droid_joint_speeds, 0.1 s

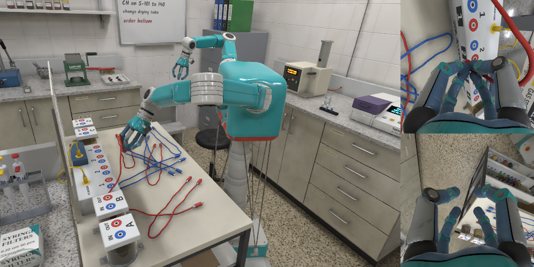R joints 74 120 -63 131 106 -73 -57, 331 -443 245, 29 0 -96, 1 100 0, 34, tips 0 -24 124, 24 0 123, 0 24 123, -24 0 123. L joints 98 66 -101 110 -116 73 136, 542 326 160, 50 30 -81, 29 82 49, 3, tips 0 13 119, 4 0 120, 0 -4 121, -14 0 121. Torso joints 504. Base. Camera 366 1202 649, -10 -89 -44, -99 10 4

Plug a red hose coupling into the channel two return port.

[0.00, -0.01, 0.00, 0.00, -0.01, 0.01, 0.01, 0.73, 0.000, 0.000, 0.000, 0.000, 0.000, 0.000, 0.000, 0.000, 0.000, 0.000, 0.000, 0.000, -0.25, -0.25, 0.06, -0.41, -0.48, -0.31, 0.59, 1.00, 0.000, 0.000, 0.000, 0.000, 0.000, 0.000, 0.000, 0.000, 0.000, 0.000, 0.000, 0.000, 0.003, 0.000, 0.000, 0.00]
